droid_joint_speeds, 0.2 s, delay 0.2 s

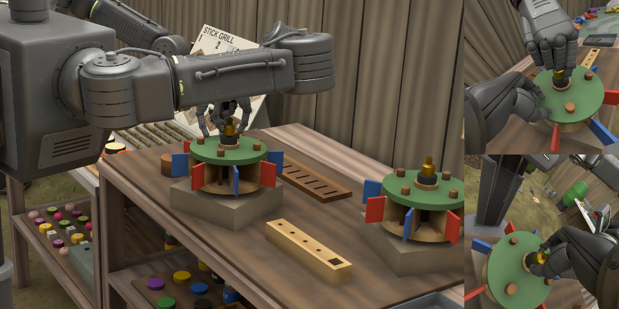R joints 97 28 -101 86 134 -77 -85, 462 -45 189, 0 0 -100, -70 72 0, 17, tips 14 18 104, 13 56 105, 6 38 53, -9 36 47, -18 35 43. L joints 105 38 -120 109 103 -24 26, 476 20 158, -28 -31 -91, -75 67 0, 11, tips 13 -24 104, 12 -56 105, 5 -37 63, -8 -34 56, -18 -33 50. Torso joints 714. Base. Camera -557 -1137 705, 64 68 -36, 74 -68 3

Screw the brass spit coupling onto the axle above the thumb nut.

[-0.01, 0.01, 0.00, 0.02, -0.02, 0.06, 0.07, 0.87, 0.002, 0.013, 0.000, 0.000, 0.010, 0.001, 0.000, 0.000, 0.000, 0.000, 0.000, 0.000, 0.000, 0.000, 0.000, 0.00, 0.00, 0.00, 0.00, 0.00, 0.00, 0.00, 0.80, 0.000, 0.000, 0.000, 0.000, 0.000, 0.000, 0.000, 0.000, 0.000, 0.000, 0.000, 0.000, 0.000, 0.000, 0.000, 0.000, 0.000, 0.000, 0.00]
